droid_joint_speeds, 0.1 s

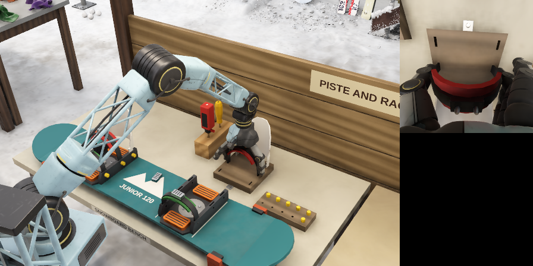R joints 37 51 12 83 -12 48 -94, 736 -373 59, -1 1 -100, 28 96 1, 136, tips 0 -81 177, 30 107 170, 0 78 179, -30 105 172. Torso joints 544. Base. Camera -652 -810 1239, 75 33 -58, 36 -93 -6

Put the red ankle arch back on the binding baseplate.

[0.01, -0.02, 0.00, -0.01, 0.00, 0.03, -0.01, 0.20, 0.000, 0.000, 0.000, 0.000, -0.043, 0.024, 0.000, 0.000, 0.000, 0.000, -0.014, 0.011, 0.000, 0.000, 0.000, 0.00]
